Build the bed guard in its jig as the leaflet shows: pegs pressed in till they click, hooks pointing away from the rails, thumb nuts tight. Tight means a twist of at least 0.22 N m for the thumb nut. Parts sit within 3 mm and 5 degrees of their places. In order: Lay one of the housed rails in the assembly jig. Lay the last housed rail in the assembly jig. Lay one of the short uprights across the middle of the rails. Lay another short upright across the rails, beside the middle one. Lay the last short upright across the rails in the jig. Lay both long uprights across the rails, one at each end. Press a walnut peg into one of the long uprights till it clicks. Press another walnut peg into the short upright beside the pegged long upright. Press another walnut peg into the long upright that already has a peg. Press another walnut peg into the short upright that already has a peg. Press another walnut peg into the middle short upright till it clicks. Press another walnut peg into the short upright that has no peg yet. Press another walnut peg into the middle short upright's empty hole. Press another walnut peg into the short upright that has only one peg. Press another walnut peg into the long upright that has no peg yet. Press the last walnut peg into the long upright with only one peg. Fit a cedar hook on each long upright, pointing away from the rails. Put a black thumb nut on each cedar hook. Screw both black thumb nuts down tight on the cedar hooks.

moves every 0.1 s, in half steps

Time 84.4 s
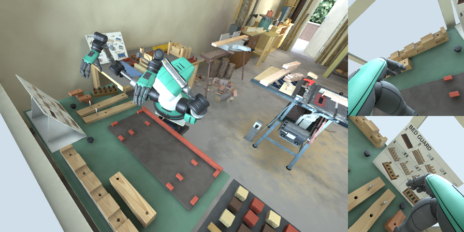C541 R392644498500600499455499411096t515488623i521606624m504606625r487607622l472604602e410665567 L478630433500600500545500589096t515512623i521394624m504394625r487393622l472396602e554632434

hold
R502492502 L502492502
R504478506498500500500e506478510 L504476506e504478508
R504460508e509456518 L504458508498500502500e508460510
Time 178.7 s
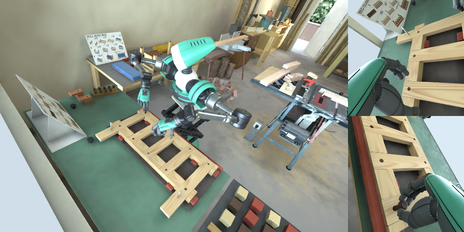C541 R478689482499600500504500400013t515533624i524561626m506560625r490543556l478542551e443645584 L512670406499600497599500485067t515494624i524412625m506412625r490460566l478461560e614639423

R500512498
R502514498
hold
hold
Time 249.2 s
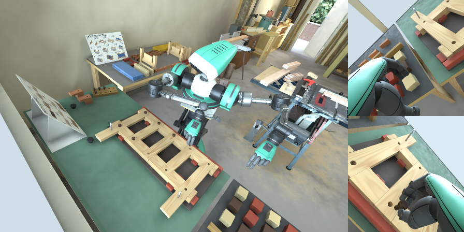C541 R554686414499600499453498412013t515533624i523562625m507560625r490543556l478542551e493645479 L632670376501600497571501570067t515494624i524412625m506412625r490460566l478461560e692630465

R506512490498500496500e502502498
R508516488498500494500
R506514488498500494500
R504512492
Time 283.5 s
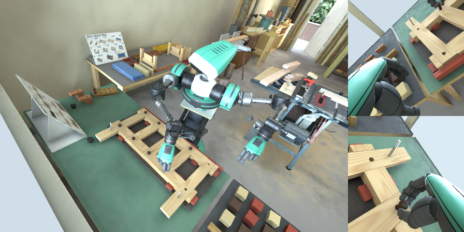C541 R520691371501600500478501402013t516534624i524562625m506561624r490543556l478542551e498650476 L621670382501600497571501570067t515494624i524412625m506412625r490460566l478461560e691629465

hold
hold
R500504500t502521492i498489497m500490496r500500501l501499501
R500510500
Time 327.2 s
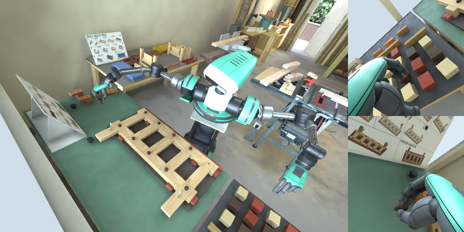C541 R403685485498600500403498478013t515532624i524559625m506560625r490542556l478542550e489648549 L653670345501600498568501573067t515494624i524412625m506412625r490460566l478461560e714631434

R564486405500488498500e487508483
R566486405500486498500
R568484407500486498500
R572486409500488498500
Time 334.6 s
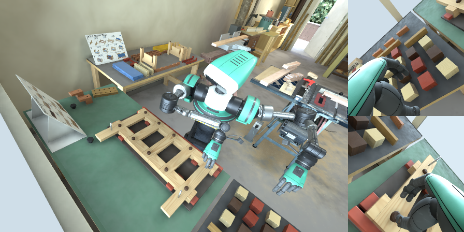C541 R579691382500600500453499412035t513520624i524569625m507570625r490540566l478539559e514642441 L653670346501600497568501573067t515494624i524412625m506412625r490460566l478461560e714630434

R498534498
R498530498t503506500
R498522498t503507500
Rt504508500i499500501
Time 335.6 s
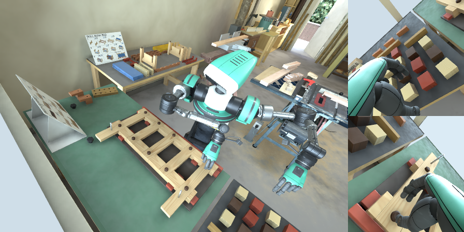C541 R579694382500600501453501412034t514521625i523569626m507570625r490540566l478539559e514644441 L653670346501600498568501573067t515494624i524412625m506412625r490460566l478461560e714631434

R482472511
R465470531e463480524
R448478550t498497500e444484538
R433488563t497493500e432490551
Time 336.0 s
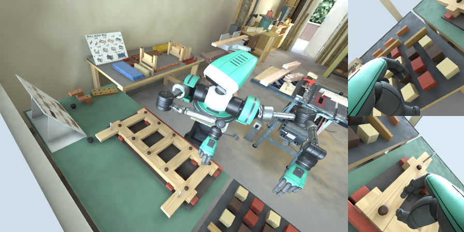C541 R572689387499600499453499412024t518531624i523569626m507570625r490540566l478539559e507641445 L653670345501600498568501573067t515494624i524412625m506412625r490460566l478461560e714631434

R427494567
R427498567
R431500563
R448498550
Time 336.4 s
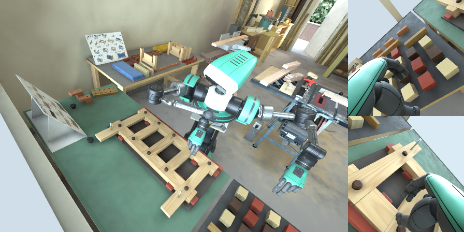C541 R558688401499600499453499412030t515524624i523569626m507570625r490540566l478539559e492641458 L653670345501600498568501573067t515494624i524412625m506412625r490460566l478461560e714631434

R465500533
R483500515
hold
hold
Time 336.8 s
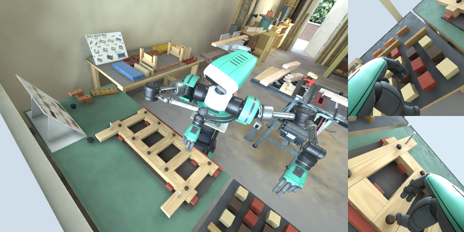C541 R553688405499600499453499412031t515524624i523569626m507570625r490540566l478539559e488642464 L653670345501600498568501573067t515494624i524412625m506412625r490460566l478461560e714631434

hold
R500510500
R500520500
R500526502
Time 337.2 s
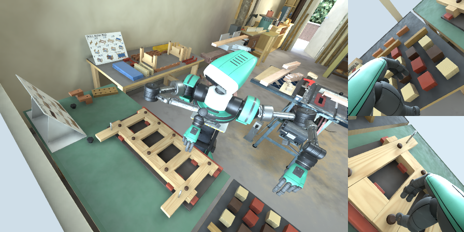C541 R553690405499600500453499412031t515524624i523569626m507570625r490540566l478539559e488643463 L653670345501600498568501573067t515494624i524412625m506412625r490460566l478461560e714631434

R500526500e498506500
R500524500e500504500
R500522500
R498524502
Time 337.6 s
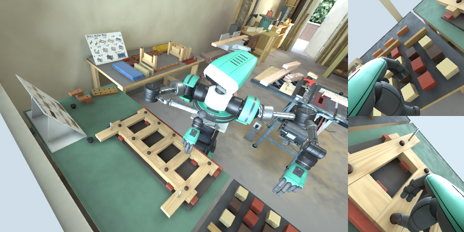C541 R553693405499600499453499412031t515524624i523569626m507570625r490540566l478539559e488644464 L653669345501600497568501573067t515494624i524412625m506412625r490460566l478461560e714630434

R498528502
Rt500499501
hold
Rt501498502
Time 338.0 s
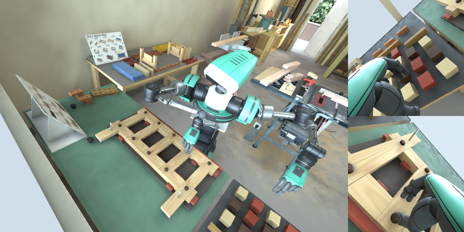C541 R554693405500600500453500412029t514525623i523569626m507570625r490540566l478539559e488644464 L653670346501600497568501573067t515494624i524412625m506412625r490460566l478461560e714630434

Rt501497502
R496526500 L496500498
R496520500 L484500501500504498500
R494510500 L466500505500508498500t500498500i500503500m500503500
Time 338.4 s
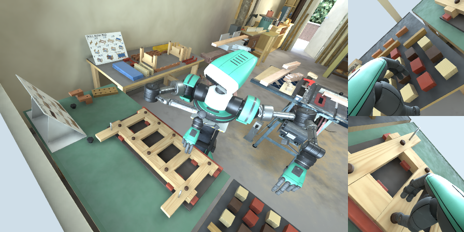C541 R553693405500600500453500412030t515525624i523569626m507570625r490540566l478539559e488644464 L651670346502600497569501572067t515494624i524412625m506412625r490460566l478461560e714631433

R488492500500498502500t501496502 L437502513500514500500t500495500i500505500m500505500
R476474499498494502500 L415502520500520500500i500505500
R452462500498488502500t499499500 L401502528500524500500t500499500i500501500m501500500
R426462501498480502500t499502499 L397504532500524500500t500492500i500505500m500504500r500500499l501500499
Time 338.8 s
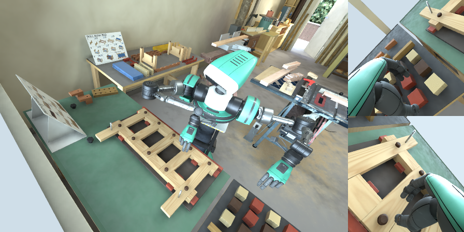C541 R546688405499600500458500409033t515522626i523569626m507570625r490540566l478539559e484643469 L634670350502600497579500562059t515490625i524417625m506416625r490460566l478461560e712639424

R404472502498474500500e451498612 L395504532500524500500t500499500i500501500m500502500r501500500l501500500
R394480504498470500500 L393504530500524502500t500494500i500504500m500504500r500500499e428632407
R390482507500470500500 L391502529500526500500t500502500i500499500m500499500r500500501e415594416
R389482511500468500500 L391502531500526500500m500499500
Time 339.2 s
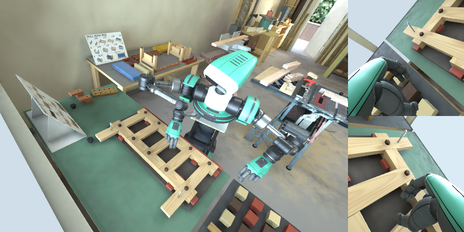C541 R525684406499600500478499402031t515524625i523569626m506570625r490540566l478539559e476644492 L612671356501600497588501547052t515486625i524420625m506419625r490460566l479461559e699663406

R391482518500468500500 L393502532500526500500
R393482526500468500500 L393504532500526500500
R395482534500466500500 L395506532500526500500
R398482542500466500500 L395504530500524500500r500500499
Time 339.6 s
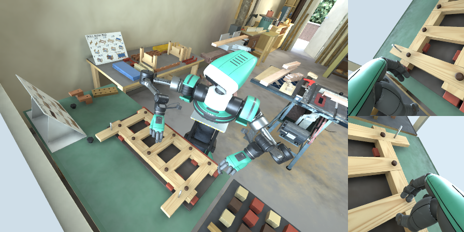C541 R506681410499600499498499400031t515524625i523569626m506570625r490540566l478539559e475647512 L593672362501600498595500532055t515488625i524419625m506418625r490460567l479461560e680670394

R404482550500466500500 L395504530500524500500
R410480558500466500500 L395504532500526502500
R413482566500466500500 L395504532500526502500
R419482573500466500500 L395504530498524502500
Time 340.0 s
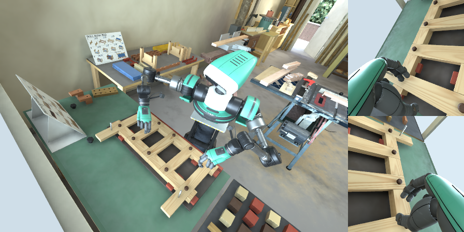C541 R485676424500600498524499403031t515524625i523569626m506570625r490540566l478539559e478648527 L568673368500600498599500513055t515488625i524419625m506418625r490460566l479461560e661672388

R425482581500468500500 L395504530498524502500
R430482585500468500500 L395504530500524502500
R434484587502468500500 L395504532500526500500
R438484590502470500500 L395504532500526500500
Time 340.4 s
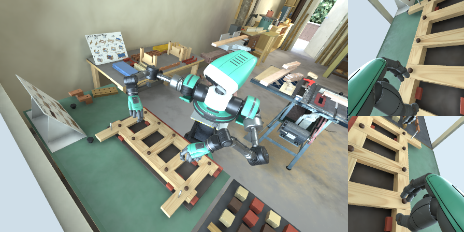C541 R470673441500600498545498411031t515524625i523569626m506570625r490540566l478539559e481648537 L546674374501600498600499495055t515488625i524419625m506418625r490460566l479461560e641670386

R442486590502472500500 L395504530500524502500
R448488584502474502500e509508518 L395504530500524504500e415468513
R461490564502478500500 L399504528498524502500e419462517
R474492543502486500500 L407502524498520502500
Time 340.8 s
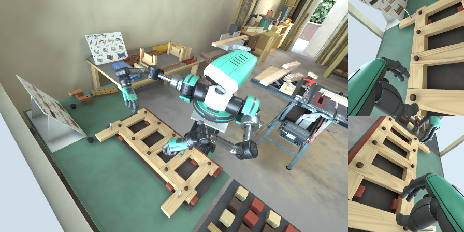C541 R461670456500600497559498419031t515524625i523569626m506570625r490540566l478539559e484650542 L525675380500600497597499477055t515488625i524419625m506418625r490460566l479461560e623664389

R489498520504492500500 L429502519500516502500
R496498506 L453500512500510502500
L480500503
L494500500500502502500
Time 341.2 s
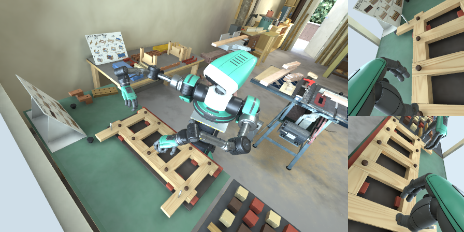C541 R460670458500600498561499421031t515524625i523569626m506570625r490540566l478539559e484650541 L516675383500600498596499471055t515488625i524419625m506418625r490460566l479461560e612660393

hold
hold
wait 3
L500498498
hold
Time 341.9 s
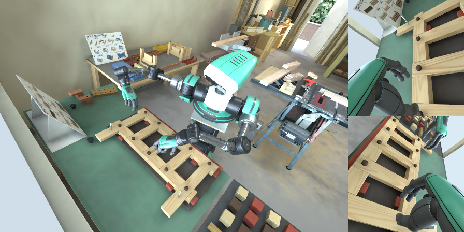C541 R460670458500600499561499421031t515524625i523569626m506570625r490540566l478539559e484650541 L516675382499600498596500471055t515488625i524419625m506418625r490460566l479461560e612661393

hold
hold
B501499499
B502493495
R500500500 B503485490
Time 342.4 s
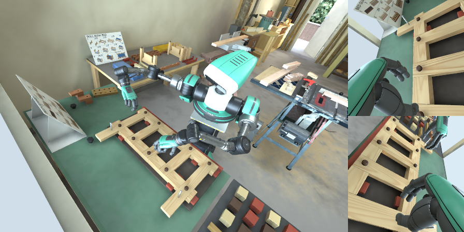C541 R459670459499600499561499420031t515524625i523569626m506570625r490540566l478539559e483650542 L515675382499600498595500470055t515488625i524419625m506418625r490460566l479461560e611660393

B504476485
B506468479
B507459474
B508453469
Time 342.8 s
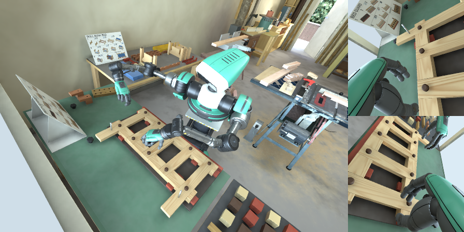C541 R445670471499600499556499417031t515524625i523569626m506570625r490540566l478539559e473650552 L496675391499600498594500465055t515488625i524419625m506418625r490460566l479461560e593660396

B508447466
B509441462
B510436459
B511433456
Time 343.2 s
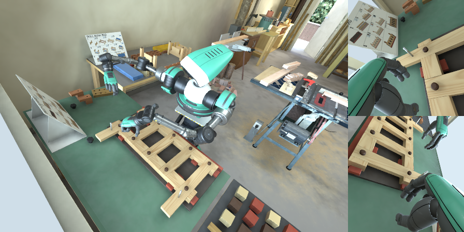C541 R424670492499600499548499412031t515524625i523569626m506570625r490540566l478539559e457650574 L468675408499600498590500457055t515488625i524419625m506418625r490460566l479461560e559660406

B511431455
B511429455
B510429454
B510430454
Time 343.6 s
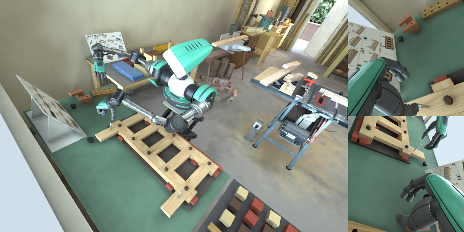C541 R394670529499600499535499406031t515524625i523569626m506570625r490540566l478539559e441650601 L425675440499600498583500444055t515488625i524419625m506418625r490460566l479461560e520660422

B510432456
B511435458
B510439461
B509444464
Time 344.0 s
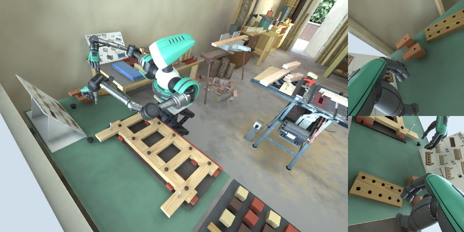C541 R375670559499600499525499403031t515524625i523569626m506570625r490540566l478539559e429650629 L397675467499600498576500435055t515488625i524419625m506418625r490460566l479461560e486660441

B508450468
B507457472
B506464477
B505472482
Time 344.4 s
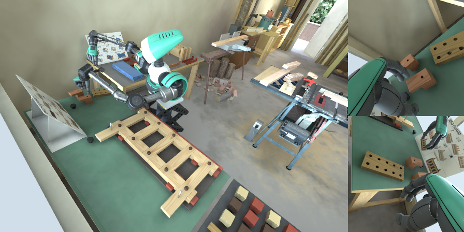C541 R362670588499600499516499401031t515524625i523569626m506570625r490540566l478539559e423650649 L375675494498600498570500428055t515488625i524419625m506418625r490460566l479461560e464660457

B504481487
B502490493
hold
hold
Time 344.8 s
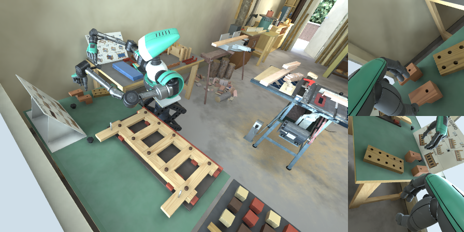C541 R358670595499600499513499401031t515524625i523569626m506570625r490540566l478539559e421650655 L369675501498600498568500427055t515488625i524419625m506418625r490460566l479461560e458660462

hold
hold
hold
L500516504
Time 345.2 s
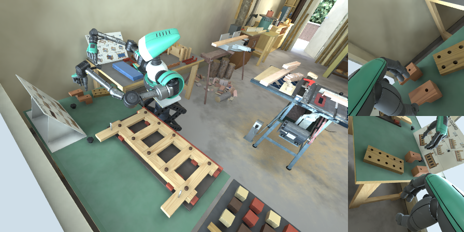C541 R359670595499600499513499401031t515524625i523569626m506570625r490540566l478539559e421650655 L370675501498600498568500427055t515488625i524419625m506418625r490460566l479461560e458660462

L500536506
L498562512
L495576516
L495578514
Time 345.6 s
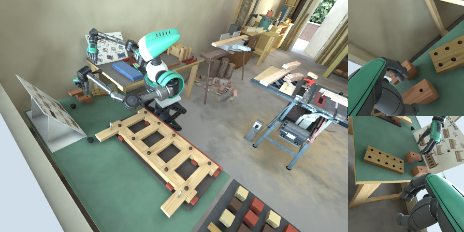C541 R359670595499600499513499401031t515524625i523569626m506570625r490540566l478539559e421650655 L369684503498600498568500427055t515488625i524419625m506418625r490460566l479461560e459667463

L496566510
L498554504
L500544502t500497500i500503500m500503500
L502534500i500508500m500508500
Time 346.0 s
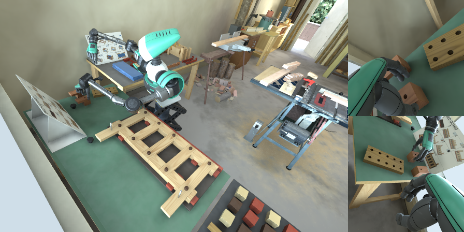C541 R359670595499600499513499401031t515524625i523569626m506570625r490540566l478539559e421650655 L368697504498600498568500427055t515488625i524419625m506418625r490460566l479461560e460672463

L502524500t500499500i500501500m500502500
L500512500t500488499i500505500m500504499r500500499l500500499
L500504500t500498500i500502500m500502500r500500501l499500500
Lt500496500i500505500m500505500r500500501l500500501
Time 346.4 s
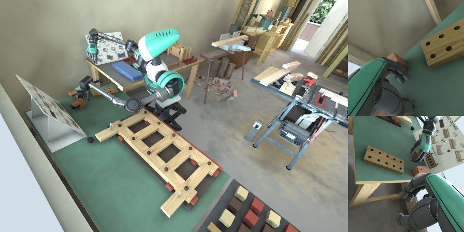C541 R359670595499600499513499401031t515524625i523569626m506570625r490540566l478539559e421650655 L368702504498600498568500427041t515480624i524425625m506424625r490460566l479461559e461674464

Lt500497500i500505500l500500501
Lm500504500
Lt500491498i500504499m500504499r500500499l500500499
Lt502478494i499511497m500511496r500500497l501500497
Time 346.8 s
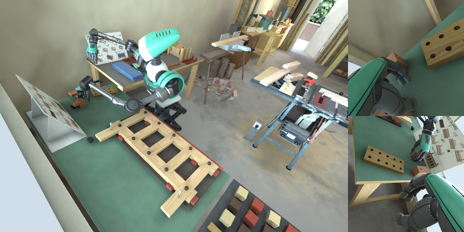C541 R359670595499600499513499401031t515524625i523569626m506570625r490540566l478539559e421650655 L368702504498600498568500427032t515477624i524430625m506429625r490460566l479461560e461674464

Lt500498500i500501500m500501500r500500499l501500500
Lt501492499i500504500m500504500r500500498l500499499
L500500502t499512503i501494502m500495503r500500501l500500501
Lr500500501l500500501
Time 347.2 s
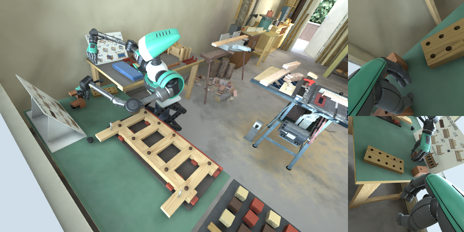C541 R359670595499600499513499401031t515524625i523569626m506570625r490540566l478539559e421650655 L368702504498600498568500427018t516467623i523435625m506434624r490460565l479461558e461674464

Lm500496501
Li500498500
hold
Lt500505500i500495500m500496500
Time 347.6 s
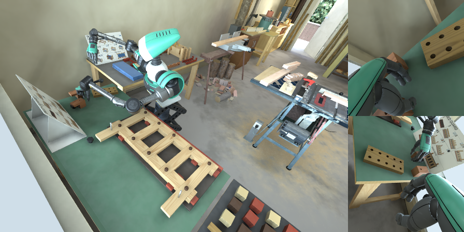C541 R359670595499600499513499401031t515524625i523569626m506570625r490540566l478539559e421650655 L368702505498600498568500427032t515476624i524430625m506430625r490460566l479461560e461674464

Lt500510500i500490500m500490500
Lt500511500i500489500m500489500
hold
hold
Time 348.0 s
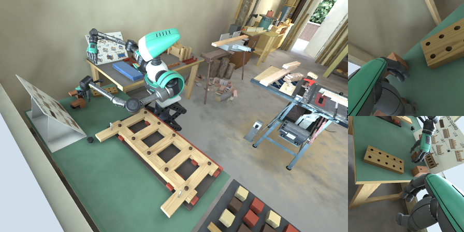C541 R359670595499600499513499401031t515524625i523569626m506570625r490540566l478539559e421650655 L368702505498600498568500427055t515488624i524418625m506418625r490460566l479461560e461674464

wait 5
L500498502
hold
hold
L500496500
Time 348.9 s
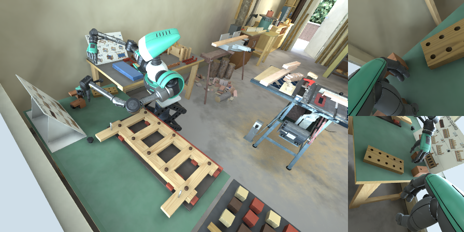C541 R359670595499600499513499401031t515524625i523569626m506570625r490540566l478539559e421650655 L368702505498600498568500427055t515488624i524418625m506418625r490460566l479461560e461674464

L500488500
L500474500
L500458500
L502442500
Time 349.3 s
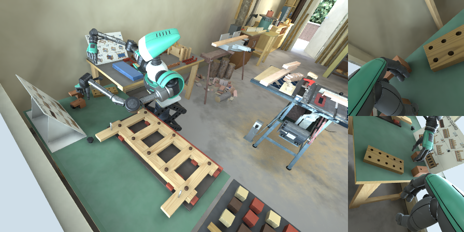C541 R359670595499600499513499401031t515524625i523569626m506570625r490540566l478539559e421650655 L368697505498600498568500427055t515488624i524418625m506418625r490460566l479461560e460672464

L502440500
L502450500
L500468500e496478496
hold
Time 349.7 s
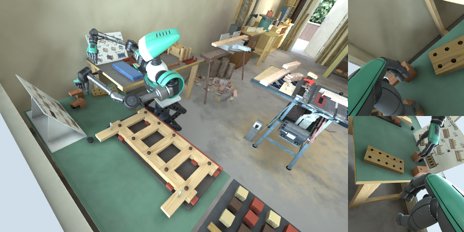C541 R359670595499600499513499401031t515524625i523569626m506570625r490540566l478539559e421650655 L368687505498600498568500427055t515488624i524418625m506418625r490460566l479461560e459667464

hold
L502500500
hold
L498498496500498500500
L495498488500494500500
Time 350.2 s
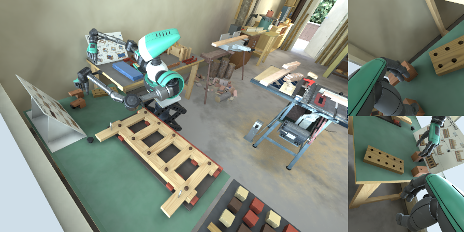C541 R359670595499600499513499401031t515524625i523569626m506570625r490540566l478539559e421650655 L368687505498600498569500427055t515488624i524418625m506418625r490460566l479461560e459666463

L489498476502486500500
L482500461502476500500
L476500453500470500500
L474498451500468500500
